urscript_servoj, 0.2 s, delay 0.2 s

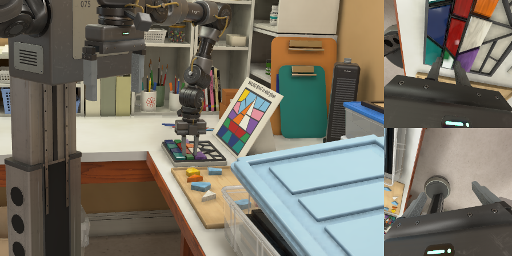R joints 134 39 -128 102 -75 30 146, 512 -348 468, 0 0 -100, 0 -100 0, 110. L joints 13 90 -107 115 5 -24 48, 55 541 49, 1 0 -100, 64 76 1, 32. Torso joints 880. Base. Camera 1233 -1107 673, -56 79 -25, 81 59 5
servoj([2.3307, 0.6834, -2.2393, 1.7843, -1.3155, 0.5231, 2.5433]) # right
rq_move(0) # right
servoj([0.2348, 1.5788, -1.8747, 1.9999, 0.0847, -0.4207, 0.8327]) # left
rq_move(180) # left
set_torso([0.880])
set_base([0.000, 0.000, 0.0000])

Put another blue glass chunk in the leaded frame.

servoj([0.2377, 1.5997, -1.8686, 2.0256, 0.0748, -0.4266, 0.8302]) # left
set_base([0.000, 0.000, 0.0001])
